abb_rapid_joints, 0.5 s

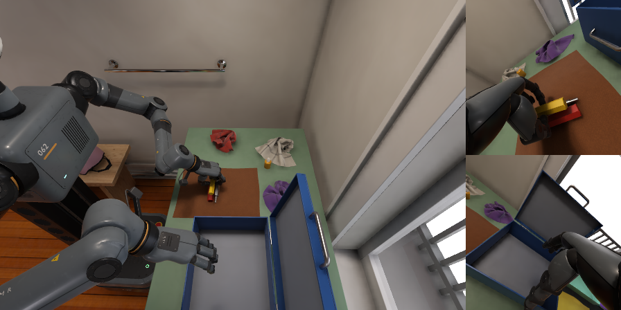R joints 41 92 -27 111 -101 68 -145, 539 -279 259, 0 0 -100, 100 0 0, 96, tips 17 -13 122, 29 106 123, 6 107 125, -18 107 121. L joints 37 36 -61 111 12 -91 86, 544 67 37, 0 1 -100, -96 -28 -1, 7, tips 16 -29 108, 25 -60 108, 6 -45 63, -14 -43 56. Torso joints 616. Base. Camera 666 -450 825, -5 65 -76, 100 5 -2
T_ROB_R: MoveAbsJ [40.6,92.0,-27.0,110.9,-100.9,67.6,-145.5], vmax, fine, tool0;
T_ROB_R: g_MoveTo 96.0;
T_ROB_R: Set_thumb [16.8,-12.7,121.9];
T_ROB_R: Set_index [29.1,106.0,123.5];
T_ROB_R: Set_middle [5.6,107.0,124.6];
T_ROB_R: Set_ring [-18.0,106.8,121.1];
T_ROB_L: MoveAbsJ [36.9,36.3,-61.5,111.1,11.9,-91.2,86.4], vmax, fine, tool0;
T_ROB_L: g_MoveTo 7.3;
T_ROB_L: Set_thumb [16.2,-28.6,107.8];
T_ROB_L: Set_index [25.1,-59.9,108.1];
T_ROB_L: Set_middle [5.6,-44.9,63.1];
T_ROB_L: Set_ring [-13.5,-42.6,56.4];
Set_torso [616.0];
Set_base [0.0,0.0,0.0];

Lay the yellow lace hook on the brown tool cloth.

T_ROB_L: MoveAbsJ [37.0,35.7,-61.7,110.4,11.3,-91.7,87.1], vmax, fine, tool0;
T_ROB_L: g_MoveTo 0.0;
T_ROB_L: Set_thumb [18.3,-35.3,104.8];
T_ROB_L: Set_index [24.7,-53.6,105.3];
T_ROB_L: Set_ring [-13.4,-42.7,56.3];
